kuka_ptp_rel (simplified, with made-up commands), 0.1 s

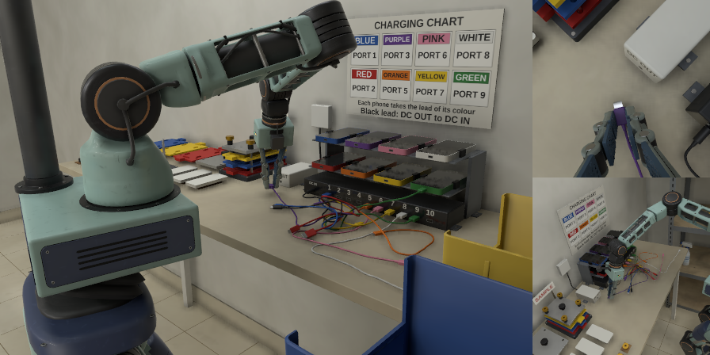R joints 9 75 70 94 -78 52 8, 498 379 42, 9 28 -95, 96 -29 0, 15. Torso joints 387. Base. Camera -117 -689 417, 47 84 -28, 87 -50 -3

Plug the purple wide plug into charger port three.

PTP_REL {A1 1.83, A2 -1.63, A3 -0.09, A4 1.44, A5 -0.10, A6 -0.13, A7 4.80}
GRIP(0.0)
